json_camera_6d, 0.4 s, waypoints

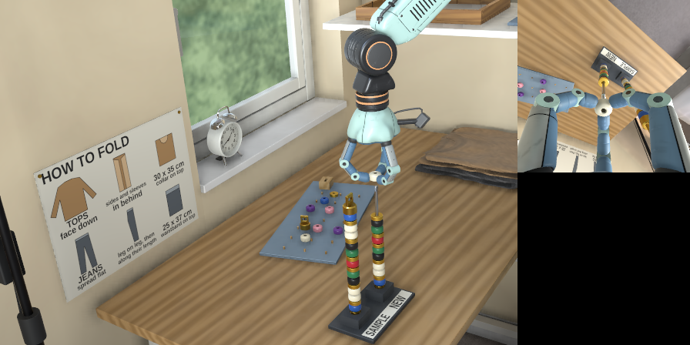R 223 16 1283, 11 91 40, -55 39 -74, 19, tips 0 -18 132, 15 8 132, -15 8 132. Base. Camera 817, -10 -91 -40
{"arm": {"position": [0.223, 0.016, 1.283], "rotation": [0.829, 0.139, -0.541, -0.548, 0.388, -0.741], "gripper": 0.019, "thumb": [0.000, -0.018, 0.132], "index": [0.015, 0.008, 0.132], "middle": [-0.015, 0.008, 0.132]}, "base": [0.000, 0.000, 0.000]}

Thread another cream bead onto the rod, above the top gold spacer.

{"arm": {"position": [0.225, 0.031, 1.289], "rotation": [0.829, 0.140, -0.541, -0.549, 0.387, -0.741], "gripper": 0.004, "thumb": [0.000, -0.015, 0.130], "index": [0.010, 0.006, 0.129], "middle": [-0.010, 0.006, 0.129]}, "base": [0.000, 0.000, 0.000]}
